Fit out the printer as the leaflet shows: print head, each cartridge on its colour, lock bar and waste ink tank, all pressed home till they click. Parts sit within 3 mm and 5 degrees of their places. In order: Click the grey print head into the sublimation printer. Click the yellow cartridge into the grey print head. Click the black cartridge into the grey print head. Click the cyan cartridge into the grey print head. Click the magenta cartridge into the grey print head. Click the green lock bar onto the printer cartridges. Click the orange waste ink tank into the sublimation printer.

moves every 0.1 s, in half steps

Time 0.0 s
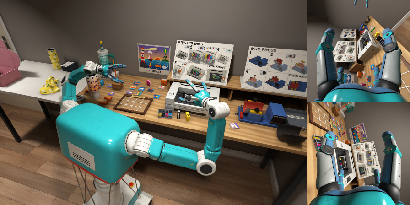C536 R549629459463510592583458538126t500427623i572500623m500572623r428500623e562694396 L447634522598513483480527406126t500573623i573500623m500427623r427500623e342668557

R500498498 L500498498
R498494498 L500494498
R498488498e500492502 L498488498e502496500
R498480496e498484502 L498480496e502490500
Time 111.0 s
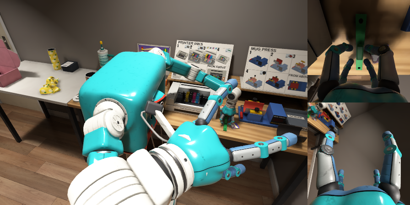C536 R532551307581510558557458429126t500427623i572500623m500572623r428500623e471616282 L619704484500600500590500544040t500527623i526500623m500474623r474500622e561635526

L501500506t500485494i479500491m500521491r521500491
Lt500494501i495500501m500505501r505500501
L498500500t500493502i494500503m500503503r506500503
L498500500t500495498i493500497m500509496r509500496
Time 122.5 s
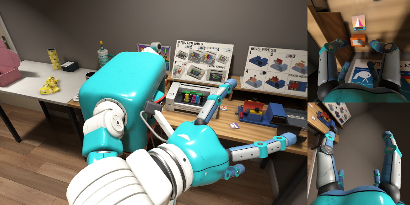C536 R532551307581510558557458429126t500427623i572500623m500572623r428500623e471616282 L518677617524597497408522468070t500542623i541500623m500458624r458500624e467635558

L500534500490492497500
L500520500
L500508500498498500500
L500502500
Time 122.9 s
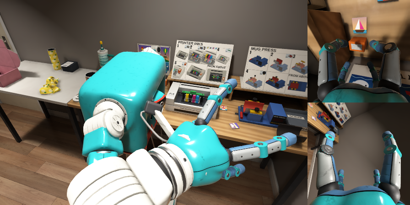C536 R532551307581510558557458429126t500427623i572500623m500572623r428500623e471616282 L518683617526596493409522463070t500542623i541500623m500458624r458500624e469637558

hold
hold
L504508502500498498500
L508520501500498496500
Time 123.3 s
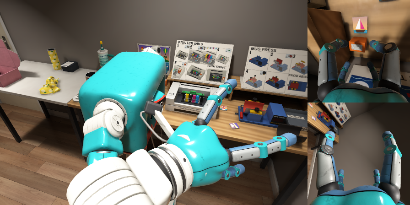C536 R532551307581510558557458429126t500427623i572500623m500572623r428500623e471616282 L519684617527596492410522463070t500542623i541500623m500458624r458500624e469637558

L512532501498498496500
L516540500498496496500
L518542498500498496500
L514542497
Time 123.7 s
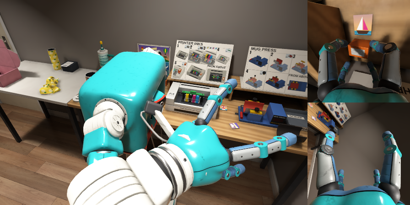C536 R532551307581510558557458429126t500427623i572500623m500572623r428500623e471616282 L522693617530595492411525461070t500542623i541500623m500458624r458500624e473641557

L510532497
L506522497500498500500
L504512500
L502506500t500496500i496500500m500504500r504500500
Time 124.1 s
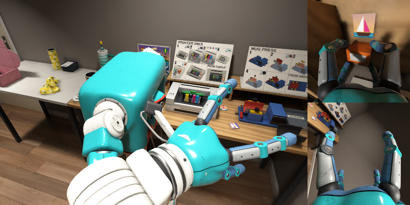C536 R532551307581510558557458429126t500427623i572500623m500572623r428500623e471616282 L524698617530595492412525460070t500541623i541500623m500458624r458500624e475643556

L502502500t500488500i488500500m500512500r512500500
L502502500t500488500i488500500m500513500r512500500
L500502500t500494500i494500499m500506499r506500499
Lt500489496i482500494m500518494r518500494
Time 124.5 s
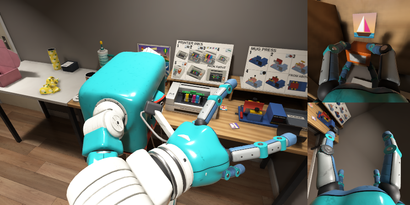C536 R532551307581510558557458429126t500427623i572500623m500572623r428500623e471616282 L524698617530595492412525460052t500532623i533500623m500467624r467500624e475643556

L500500500t500474487i462500479m500538479r538500479
L500500500t500463476i451500462m500549461r550500461
Lt500464476i452500462m500548461r549500461
Lm500548462r548500462
hold
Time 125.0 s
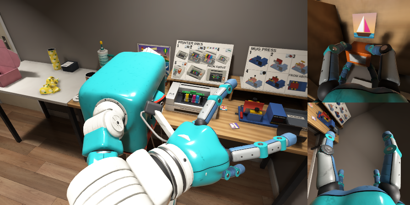C536 R532551307581510558557458429126t500427623i572500623m500572623r428500623e471616282 L524699617530595492412525460046t500529622i530500622m500470622r469500622e475643556

L494496501t500465478i452500462
L486494503
L480494506
L476496506
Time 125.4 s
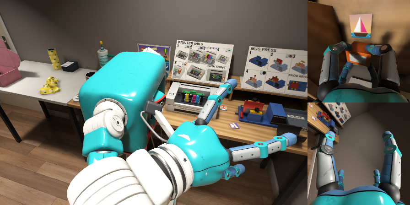C536 R532551307581510558557458429126t500427623i572500623m500572623r428500623e471616282 L521698617530595492412525460046t500529622i530500622m500470622r469500622e474642556

L478498506
L484502505e500504498
L492502503
Lt500472485i459500475m500540475r541500475
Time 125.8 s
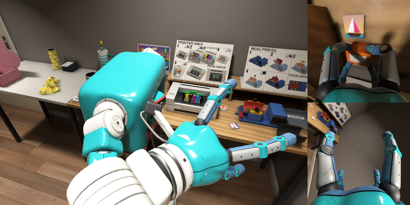C536 R532551307581510558557458429126t500427623i572500623m500572623r428500623e471616282 L518699618530595492412525460046t500529622i530500622m500470622r469500622e473642556

Lt500490497i484500495m500516495r516500495
Lt500501500i501500500m500499500r499500500
Lt500502500i502500500m500498500r498500500
Lt500502500i503500500m500497500r498500500
Lt500503500i503500500m500497500r497500500
Lt500513501i513500500m500487500r488500500
Lt500517501i516500500m500484500r484500500
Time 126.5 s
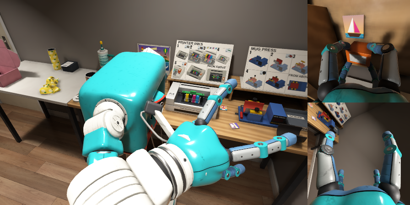C536 R532551307581510558557458429126t500427623i572500623m500572623r428500623e471616282 L518699618530595492412525460060t500536622i537500623m500463623r463500623e473642556

Lt500511500i511500500m500489500r489500500
Lt500504500i504500500m500496500r496500500
hold
L500494500503500508500t500499500
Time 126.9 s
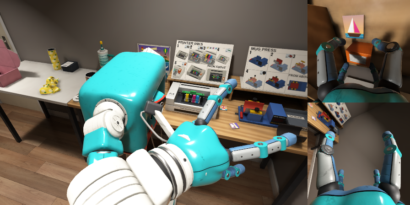C536 R532551307581510558557458429126t500427623i572500623m500572623r428500623e471616282 L518699618530595492412525460081t500547623i547500623m500453623r453500623e473642556

L502492500506500518500
L502490500506500526500
L502488500507500529500
L502490500507500527500
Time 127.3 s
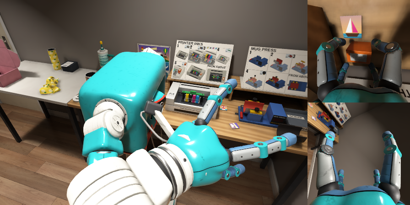C536 R532551307581510558557458429126t500427623i572500623m500572623r428500623e471616282 L518697618513599497408511461080t500547623i547500623m500453623r453500623e474640558

L502492500506500522500t500496500i496500500m500504500r504500500
L502496500505500514500t500491500i487500499m500513499r513500499
L502498500503500508500t500497500i497500500m500503500r503500500
L500500500500500504500t500492500i492500500m500508500r508500500
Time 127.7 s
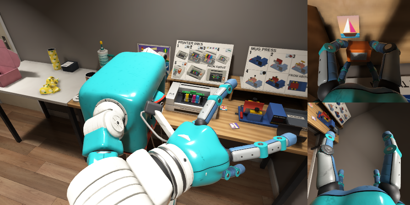C536 R532551307581510558557458429126t500427623i572500623m500572623r428500623e471616282 L518697618501600500408501461067t500541623i539500623m500460623r461500623e476639559

L500500500t500488501i489500501m500511501r511500501
L500502500t500488500m500512500
Lt500495499i492500499m500508499r508500499
Lt500480491i471500487m500529487r529500487
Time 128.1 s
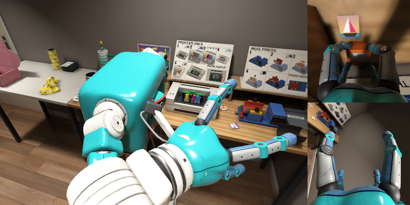C536 R532551307581510558557458429126t500427623i572500623m500572623r428500623e471616282 L518697618500600500408501461052t500532624i533500624m500467624r467500624e476639559

Lt500467481i455500470m500545470r545500470
Lt500463476i452500462m500548462r549500462
Lm500548462r548500462
hold
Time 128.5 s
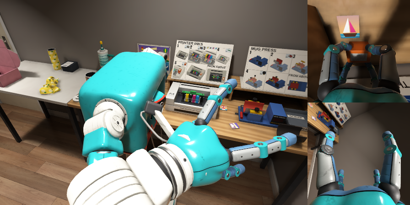C536 R532551307581510558557458429126t500427623i572500623m500572623r428500623e471616282 L518697618501600500408501461046t500529622i530500622m500470622r469500622e476639559

L500488500t500465478
L498474498i453500462
L487460487
L473450472502502498500
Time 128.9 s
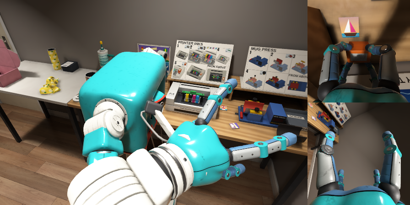C536 R532551307581510558557458429126t500427623i572500623m500572623r428500623e471616282 L517693617501600500408501461046t500529622i530500622m500470622r469500622e473638559

L451444448504506500500e420500465
L435440428508510499500
L438438416514516501500
L455434412522520502500
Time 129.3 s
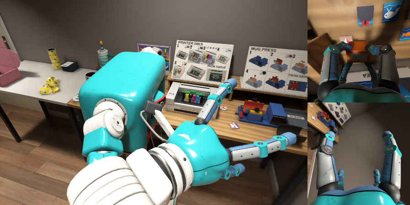C536 R532551307581510558557458429126t500427623i572500623m500572623r428500623e471616282 L505680603501600507405503469046t500529622i530500622m500470622r469500622e453637549

L484432413526526502500e434504440
L510432417530528501500e463518449
L537434426532528501500e485512473
L558438434532530499500
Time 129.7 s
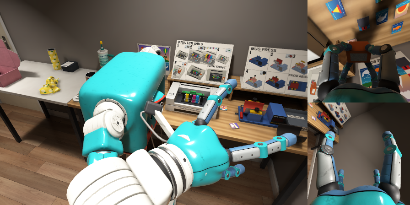C536 R532551307581510558557458429126t500427623i572500623m500572623r428500623e471616282 L506666585503595530401507490046t500529622i530500622m500470622r469500622e443638539

L575444443528530497500
L586448452522530496500
L594452455512532495500e558490561
L600454454504534496500e554438585
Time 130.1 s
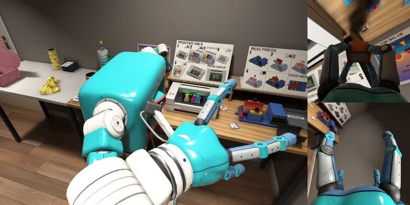C536 R532551307581510558557458429126t500427623i572500623m500572623r428500623e471616282 L525655574515589544401509514046t500529622i530500622m500470622r469500622e451637547

L602460452500534496500e564432584
L599468446498534498500e588470564
L601476440498534496500e603504544
L599484438498534496500e606510532
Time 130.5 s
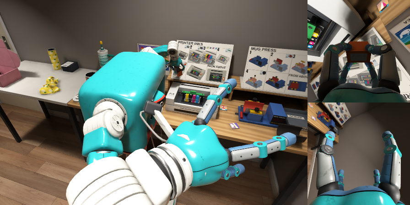C536 R532551307581510558557458429126t500427623i572500623m500572623r428500623e471616282 L547648562527588538409511539046t500529622i530500622m500470622r469500622e469629562

L596494433498534496500e603510524
L594502431496534498500e602504516
L590510429492534505500e602496512
L586518428489532511500e601486510
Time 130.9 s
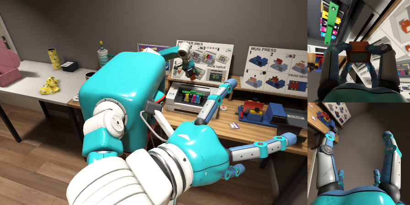C536 R532551307581510558557458429126t500427623i572500623m500572623r428500623e471616282 L568648546535590527422512561046t500529622i530500622m500470622r469500622e493629567

L582524428486532517500e605480504
L578526428484530524500
L576526431485530530500
L576526432487530531500
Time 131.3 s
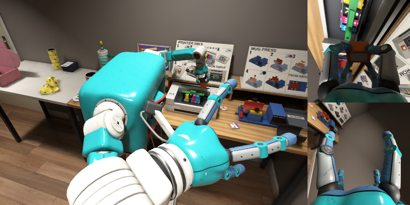C536 R532551307581510558557458429126t500427623i572500623m500572623r428500623e471616282 L585655530522597510436507576046t500529622i530500622m500470622r469500622e517625566

L573526439489528529500
L565524444490526525500e592500457
L552520455494520519500e571494463
L539516468495514513500e550490473
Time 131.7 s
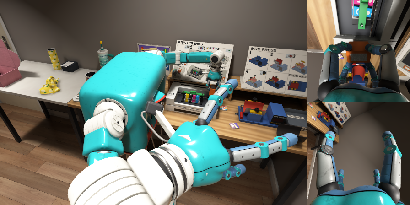C536 R532551307581510558557458429126t500427623i572500623m500572623r428500623e471616282 L599660518504600502450501586046t500529622i530500622m500470622r469500622e538623557

L526510479497510506500e532496481
L515506489498508502500e519502486
L507502493t500466479m500548461r548500461
hold
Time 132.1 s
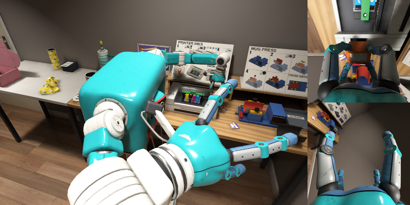C536 R532551307581510558557458429126t500427623i572500623m500572623r428500623e471616282 L604663515501600500455500589046t500529622i530500622m500470622r469500622e543623554

L500498500500500500500
hold
hold
L498496500
hold
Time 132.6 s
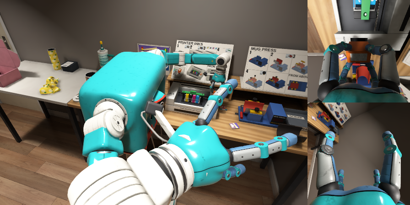C536 R532551307581510558557458429126t500427623i572500623m500572623r428500623e471616282 L604663515501600500455500589046t500529622i530500622m500470622r469500622e544623553

hold
L498502500
L496510502500500498500
L496516502
L496518502500500498500
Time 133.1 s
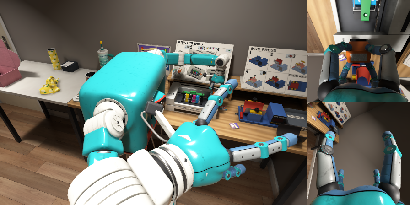C536 R532551307581510558557458429126t500427623i572500623m500572623r428500623e471616282 L603665515501600500455501589046t500529622i530500622m500470622r469500622e542624554

L498516500
L500510500
L500508500
L498510500
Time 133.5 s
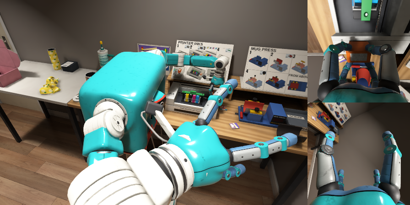C536 R532551307581510558557458429126t500427623i572500623m500572623r428500623e471616282 L603668515502600500455501589046t500529622i530500622m500470622r469500622e542625554

L498512500
L498512500
L498506500
L498500500
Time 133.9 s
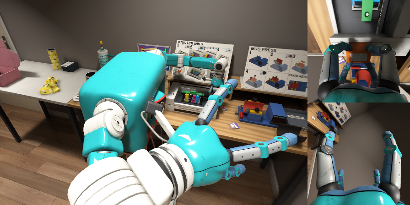C536 R532551307581510558557458429126t500427623i572500623m500572623r428500623e471616282 L603671515502600500455501589046t500529622i530500622m500470622r469500622e541626554

hold
hold
L498504500
L498512500
L498516500
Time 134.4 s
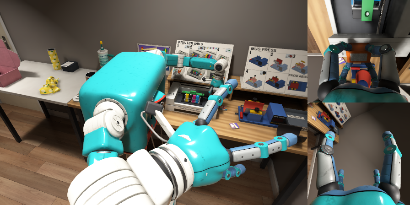C536 R532551307581510558557458429126t500427623i572500623m500572623r428500623e471616282 L604672515502600500455501589046t500529622i530500622m500470622r469500622e541627554

L496518500
L498520500
L496518500
L496524500
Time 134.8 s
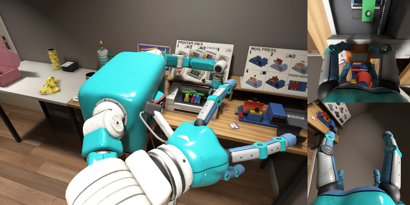C536 R532551307581510558557458429126t500427623i572500623m500572623r428500623e471616282 L604675515503600500455501589046t500529622i530500622m500470622r469500622e541628553

L498530500
L498530500t500465477m500548462r548500462
L496524500
hold
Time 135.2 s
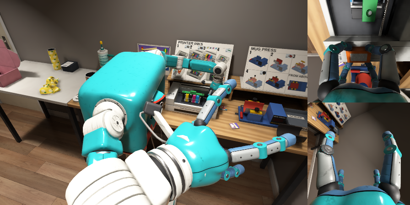C536 R532551307581510558557458429126t500427623i572500623m500572623r428500623e471616282 L604678516503600500455501589046t500529621i530500622m500470622r469500622e540629553

L496520500
hold
hold
L496508500
L498500500500500500500t500472485i460500475m500540475r540500475
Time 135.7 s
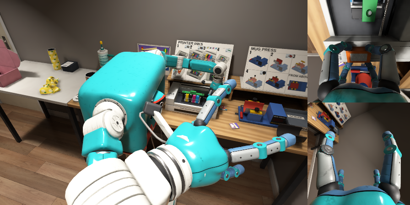C536 R532551307581510558557458429126t500427623i572500623m500572623r428500623e471616282 L604678516502600500455501589046t500529621i530500622m500470622r469500622e540629553

L498498500t500490497i484500495m500516495r516500495
Lt500501500i501500500m500499500r499500500
Lt500502500i502500500m500498500r498500500
Lt500502500i503500500m500497500r498500500
Lt500503500i503500500m500497500r497500500
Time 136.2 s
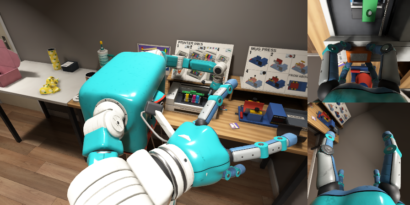C536 R532551307581510558557458429126t500427623i572500623m500572623r428500623e471616282 L604678516503600500455501589053t500532622i533500622m500466623r466500623e540629553

Lt500506500i506500500m500495500r495500500
Lt500507501m500494500r495500500
Lt500504501m500496500
Li502500500m500499500
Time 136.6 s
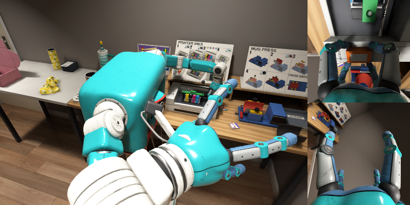C536 R532551307581510558557458429126t500427623i572500623m500572623r428500623e471616282 L603678516502600500455501589065t500539622i538500622m500461623r462500623e540629553

L500494500i501500501r500500501
L500486500
L500472500t500503500i503500500m500497500r497500500
L500452500i503500500
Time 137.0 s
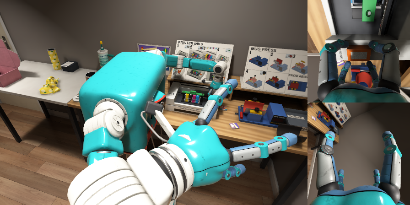C536 R532551307581510558557458429126t500427623i572500623m500572623r428500623e471616282 L604676515503600500455502589065t500539623i539500623m500461623r461500623e541628553

L500434498500504496500i502500500
L499414490499512488500r499500500
L500400484498522480500
L502398476500530474500
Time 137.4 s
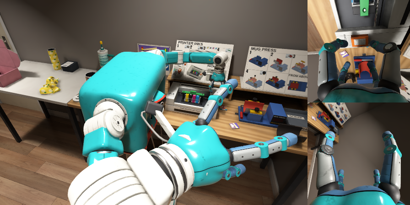C536 R532551307581510558557458429126t500427623i572500623m500572623r428500623e471616282 L604660514509600499461505592070t500542623i541500623m500459623r458500623e541620556

L503404468499534470500
L504412455501536468500e504478504
L505418445503536468500e516482495
L508424437507534467500e525486488
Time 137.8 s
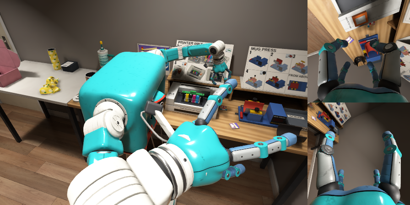C536 R532551307581510558557458429126t500427623i572500623m500572623r428500623e471616282 L605638504533594494491510599070t500542623i541500623m500458623r458500623e542614557

L509432431509534467500
L509440423509534467500
L508448419511532465500
L509456421511528467500
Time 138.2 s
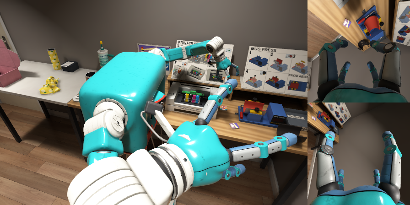C536 R532551307581510558557458429126t500427623i572500623m500572623r428500623e471616282 L608625487555583490518500598070t500542623i541500623m500458623r458500623e551612551

L509464429511524471500
L508472441510518477500
L504480455508514483500
L501486472505510487500
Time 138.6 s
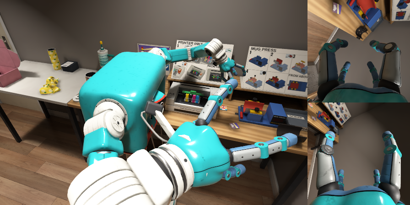C536 R532551307581510558557458429126t500427623i572500623m500572623r428500623e471616282 L610619474567573487531488594070t500542623i541500623m500458623r458500623e559611544

L500490484503506492500
L499494492
hold
hold
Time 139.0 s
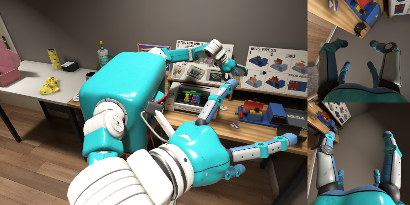C536 R532551307581510558557458429126t500427623i572500623m500572623r428500623e471616282 L611618471569571487533485593070t500542623i541500623m500458623r458500623e560611542

hold
hold
hold
hold
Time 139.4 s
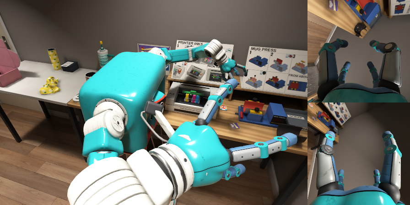C536 R532551307581510558557458429126t500427623i572500623m500572623r428500623e471616282 L611618471569571486533485593070t500542623i541500623m500458623r458500623e560611542

hold
hold
